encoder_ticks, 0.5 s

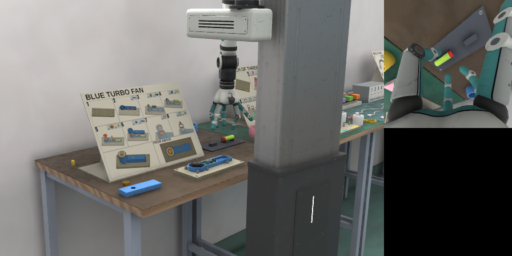R joints 27 68 104 0 7 -34, 446 -196 82, 0 0 -100, 99 11 0, 56, tips 0 -36 147, 111 -36 131, 21 29 147, -21 29 147, -113 -37 129. Torso joints 969. Base. Camera -951 1024 518, 78 -58 -24, -60 -80 1
2355,2825,3236,2053,2132,1662,56,0,-36,147,111,-36,131,21,29,147,-21,29,147,-113,-37,129,969,0,0,2048

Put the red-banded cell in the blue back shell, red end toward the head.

2373,2849,3181,2050,2159,1630,56,0,-35,146,113,-37,129,21,28,147,-21,28,147,-112,-36,130,969,0,0,2048
